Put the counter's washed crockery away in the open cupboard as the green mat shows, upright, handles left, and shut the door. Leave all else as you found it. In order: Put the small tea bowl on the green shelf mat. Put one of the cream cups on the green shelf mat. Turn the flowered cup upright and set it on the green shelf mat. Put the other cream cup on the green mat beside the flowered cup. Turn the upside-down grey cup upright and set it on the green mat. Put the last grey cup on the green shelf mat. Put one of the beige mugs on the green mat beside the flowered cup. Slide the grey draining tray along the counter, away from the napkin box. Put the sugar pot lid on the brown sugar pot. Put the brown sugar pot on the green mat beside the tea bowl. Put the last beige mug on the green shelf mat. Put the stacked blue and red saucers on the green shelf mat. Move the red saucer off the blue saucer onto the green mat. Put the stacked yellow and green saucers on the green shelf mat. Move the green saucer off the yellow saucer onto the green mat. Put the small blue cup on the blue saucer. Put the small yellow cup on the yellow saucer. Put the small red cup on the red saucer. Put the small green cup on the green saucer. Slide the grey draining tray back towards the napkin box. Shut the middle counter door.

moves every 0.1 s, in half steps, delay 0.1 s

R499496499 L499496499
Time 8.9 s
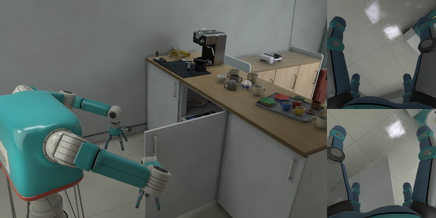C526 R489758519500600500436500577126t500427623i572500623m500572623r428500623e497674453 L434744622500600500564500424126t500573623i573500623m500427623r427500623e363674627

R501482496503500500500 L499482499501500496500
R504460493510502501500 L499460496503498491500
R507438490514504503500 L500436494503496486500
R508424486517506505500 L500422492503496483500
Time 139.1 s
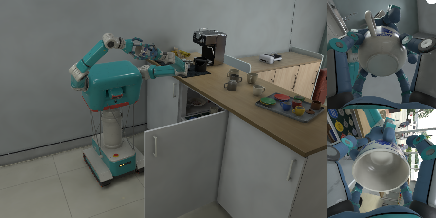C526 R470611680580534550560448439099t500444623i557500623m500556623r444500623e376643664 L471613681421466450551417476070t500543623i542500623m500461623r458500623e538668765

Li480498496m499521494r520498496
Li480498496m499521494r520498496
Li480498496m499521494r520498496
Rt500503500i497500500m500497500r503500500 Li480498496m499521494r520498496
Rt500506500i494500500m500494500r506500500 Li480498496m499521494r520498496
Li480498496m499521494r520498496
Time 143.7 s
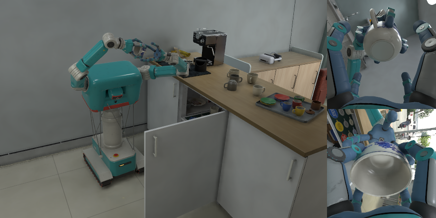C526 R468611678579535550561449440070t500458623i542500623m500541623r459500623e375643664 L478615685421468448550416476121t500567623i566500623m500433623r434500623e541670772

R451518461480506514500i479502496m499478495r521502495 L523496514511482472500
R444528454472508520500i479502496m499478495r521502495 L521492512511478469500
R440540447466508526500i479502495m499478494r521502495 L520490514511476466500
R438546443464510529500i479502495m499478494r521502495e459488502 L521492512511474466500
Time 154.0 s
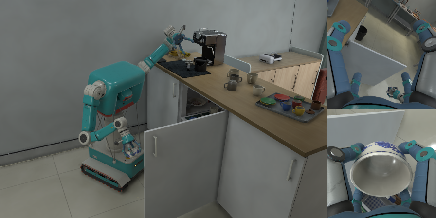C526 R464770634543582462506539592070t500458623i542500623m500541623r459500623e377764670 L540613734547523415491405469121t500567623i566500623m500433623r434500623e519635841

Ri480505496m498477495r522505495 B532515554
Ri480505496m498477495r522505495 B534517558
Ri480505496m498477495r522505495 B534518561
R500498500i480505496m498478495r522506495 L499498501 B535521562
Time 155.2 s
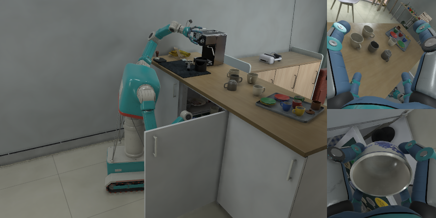C526 R580769688557582501444539573070t500457623i542500623m500541623r459500623e491764657 L572613813591523467514405471121t500567623i566500623m500433623r434500623e485635880

Ri480506496m498478495r522506495 L501498501 B529540551
Ri480506496m498478495r522506495 B527542548
Ri480506496m498478495r522506495 B524544542
Ri480506496m498478495r522506495 B522546538
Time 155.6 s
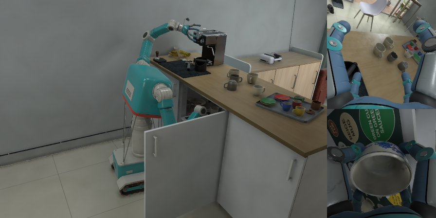C526 R605769718556582512430539559070t500457623i542500623m500541623r459500623e525764669 L571613839596523486519405474121t500567623i566500623m500433623r434500623e472635886

Ri480506496m498478495r522506495 B519548531
Ri480506496m498478495r522506495 B517550526
R499498499i480506496m498478494r522506495 B514551520
Ri480506496m498478494r522506495 B511553514
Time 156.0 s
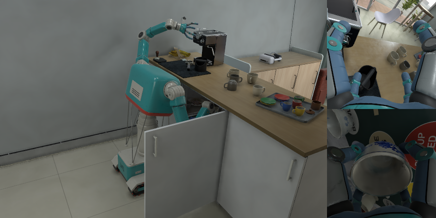C526 R619769743553582521421539548070t500457623i542500623m500541623r459500623e549764683 L567613857597523501523405478121t500567623i566500623m500433623r434500623e462635888

Ri481506496m498478495r522506495 B509554507
Ri481506496m498478495r522506495 B507555500
R499496499500502500500i481506496m498478495r522506495 L500496497 B506556493
R499496496i480506496m498478495r522506495 B504557490
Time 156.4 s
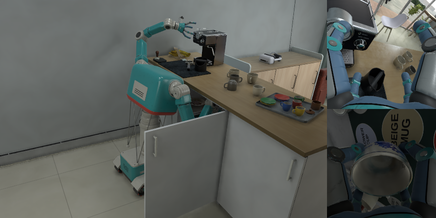C526 R624770754552582524419539543070t500457623i542500623m500541623r459500623e560764692 L565613864597524508525405479121t500567623i566500623m500433623r434500623e456635889

Ri480506496m498478495r522506495
Ri481506496m498478494r522506495
Ri481506496m498478494r522506495
R497494503i481506496m498478494r522506495 L493496502
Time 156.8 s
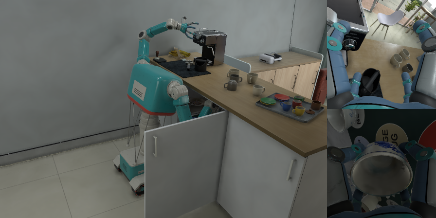C526 R623770748553582522420539546070t500457623i542500623m500541623r459500623e555764688 L568613861597524504524405478121t500567623i566500623m500433623r434500623e462635889

Ri481506496m498478495r522506495
Ri481506496m498478495r522506495
R499496496i481506496m498478495r522506495
Ri481506496m498478495r522506495
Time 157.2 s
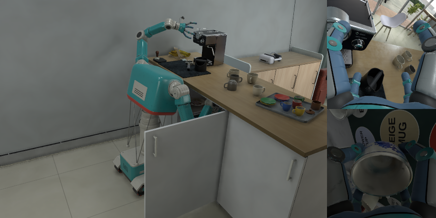C526 R623770750553582522420539546070t500457623i542500623m500541623r459500623e559764691 L567613862597524505524405479121t500567623i566500623m500433623r434500623e457635889

Ri481506496m498478495r522506495
Ri481506496m498478494r522506495
R504498501499500504500i481506496m498478494r522506495 L500498497 B500501492
R513502501496502510500i481506496m498478494r522506495 L506500494500502500500
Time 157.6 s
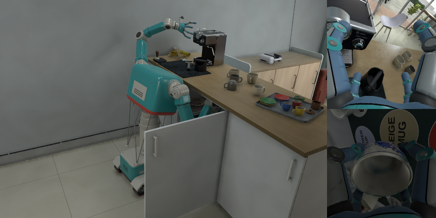C526 R623769752552582523419539544070t500457623i542500623m500541623r459500623e558764691 L565613863597523506524405479121t500567623i566500623m500433623r434500623e456635888

R520498505495500514500i481506496m498478495r522506495 L501492490
R534502511490500521500i481507496m498478495r522506495 L511500494500504500500
R541506523489498526500i481507496m498478495r522506495
R540500533488498527500i481507496m498478495r522506495 L489492500500498500500
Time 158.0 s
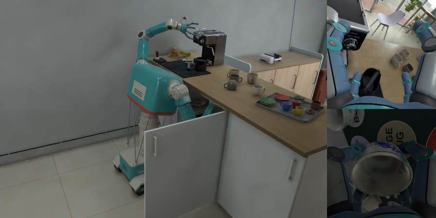C526 R629771751539591516415528544070t500457623i542500623m500541623r459500623e568761696 L569613860597523502523405478120t500567623i566500623m500433623r434500623e461635889

R546504539489498528500i481507496m498478494r522506495e570470568 L487496504
R550506540489496528500i481507496m498478494r522506495e568464568 L492498506500498500500
R552508536488498527500i481507496m498478494r522506495e565458563
R551506530486500526500i481507496m498478495r522506495e562452560 L496496499
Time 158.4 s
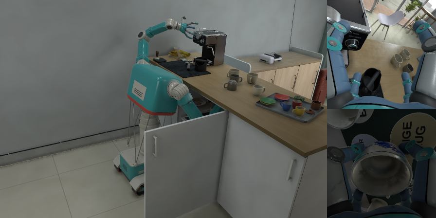C526 R638773758521597510410515541070t500457623i542500623m500541623r459500623e579756706 L568613861597524503524405478120t500567623i566500623m500433623r434500623e461635889

R541508523488500524500i481507496m498478495r522506495
R533508521490500521500i481507496m498478495r522506495 L496498501
R523506514493500516500i481507496m498478494r522506495
R513504507497500509500i481507496m498478494r522506495
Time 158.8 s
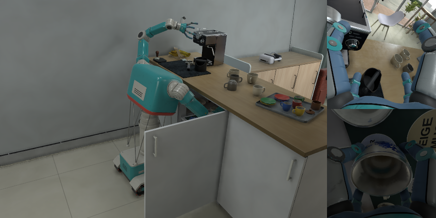C526 R646776763503600501408502540070t500457623i542500623m500541623r459500623e591746717 L568613861597523503524405478120t500567623i566500623m500433623r434500623e460636890

R507502501499500504500i481507496m498478494r522506495
Ri481507496m498478494r522506495
Ri481507496m498478495r522506495
Ri481507496m498478495r522506495
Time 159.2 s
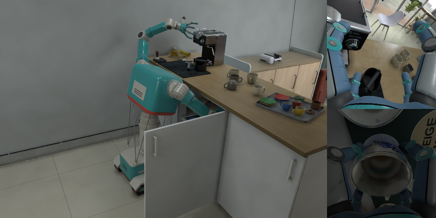C526 R648776763500600500408500540070t500457623i542500623m500541623r459500623e593743720 L568613861597524503524405478120t500567623i566500623m500433623r434500623e460636890

Ri481507496m498478495r522506495
R499498501i481507496m498478494r522506495
R499502501i481507496m498478494r522506495
R499504499i481507496m498478494r522506495
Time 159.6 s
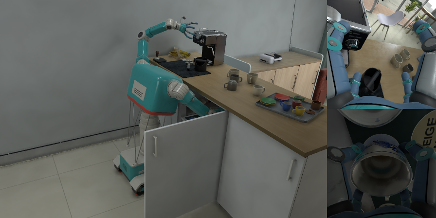C526 R648777764500600500408500540070t500457623i542500623m500541623r459500623e593743720 L568613861597523503524405478120t500567623i566500623m500433623r434500623e460636890

R499504499i481507496m498478494r522506495
R499502499i481507496m498478495r522506495
R500502500i481507496m498478495r522506495
R500504500i481507496m498478495r522506495
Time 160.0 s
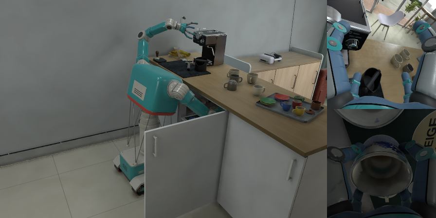C526 R648778763500600500408500540070t500457623i542500623m500541623r459500623e593743720 L568613861597524503524405478120t500567623i566500623m500433623r434500623e460636890

R500504500i481507496m498478494r522506495
R499502499i481507496m498478494r522506495
R499502499i481507496m498478494r522506495
R497504500i481507496m498478494r522506495
